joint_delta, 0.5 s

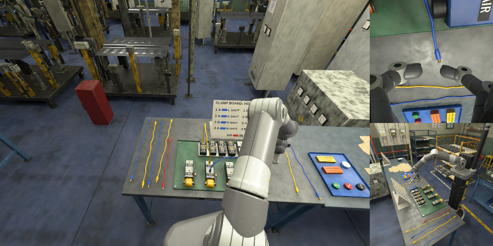R joints 33 67 -29 76 24 48 -62, 466 -532 101, 0 -9 -100, 92 -40 4, 27, tips 0 -27 158, 30 122 159, 0 24 160, -30 123 159. Torso joints 983. Base. Head -13 45. Camera 19 138 995, 69 -16 -71, -22 -97 0

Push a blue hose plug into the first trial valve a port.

R536577539418483444427499t500500500i500504497m500500500r500503498 B500500500
